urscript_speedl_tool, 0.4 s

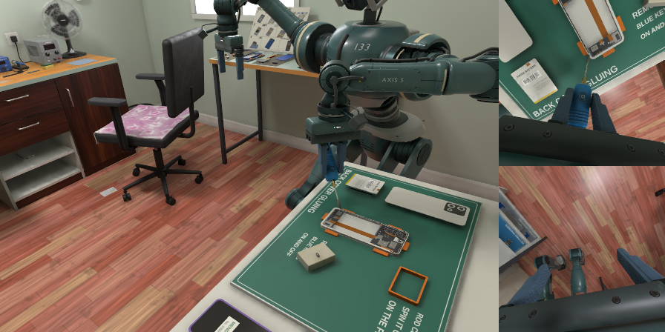R -78 299 1176, 0 100 0, -54 0 84, 110. L 169 408 691, 1 100 -10, -99 0 -16, 29. Base. Camera 492, -3 49 87, 100 5 0

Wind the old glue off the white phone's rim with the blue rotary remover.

speedl(in_tool([0.000, 0.000, 0.000, 0.00, 0.00, 0.00]), a=5) # right
rq_move(0) # right
speedl(in_tool([0.016, -0.015, 0.001, 0.00, 0.00, 0.00]), a=5) # left
rq_move(255) # left
set_base([0.000, 0.000, 0.000])
